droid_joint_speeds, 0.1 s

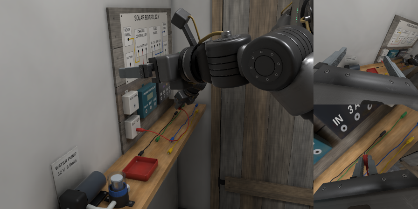R joints 41 30 -51 91 -65 -80 -40, 608 -296 105, 56 -35 -75, -53 -85 -1, 14. L joints -15 50 52 136 -57 -2 -97, 448 430 447, 90 -41 -15, -41 -91 -1, 110. Torso joints 917. Base. Camera 210 959 553, 36 -88 -31, -93 -36 -6

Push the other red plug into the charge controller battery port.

[0.22, -0.05, -0.25, 0.21, 0.01, 0.28, -0.30, 1.00, 0.00, 0.00, 0.00, 0.01, 0.00, 0.00, 0.01, 0.00, 0.000, 0.000, 0.000, 0.00]
